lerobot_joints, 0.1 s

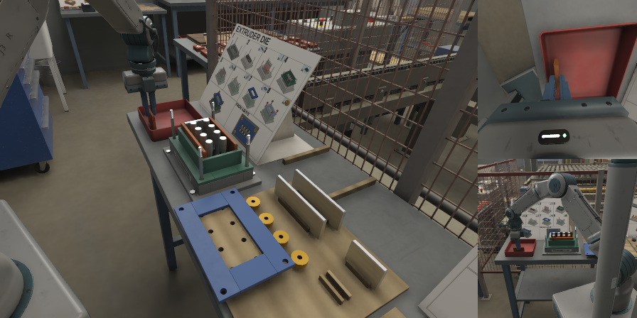R joints -19 43 16 83 -13 56 150, 575 292 49, 0 0 -100, 93 -37 0, 7. Torso joints 504. Base. Camera 143 -404 427, 64 51 -57, 64 -76 3
{"j1.pos": -19.1, "j2.pos": 43.1, "j3.pos": 16.1, "j4.pos": 82.9, "j5.pos": -13.0, "j6.pos": 55.7, "j7.pos": 149.9, "grip.pos": 7, "t1.pos": 504.0, "forward.pos": 0.0, "left.pos": 0.0, "turn_left.pos": 0.0}

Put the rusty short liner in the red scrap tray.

{"j1.pos": -19.6, "j2.pos": 43.2, "j3.pos": 15.8, "j4.pos": 82.8, "j5.pos": -13.2, "j6.pos": 55.9, "j7.pos": 150.3, "grip.pos": 19, "t1.pos": 503.8, "forward.pos": 0.1, "left.pos": 0.0, "turn_left.pos": 0.0}
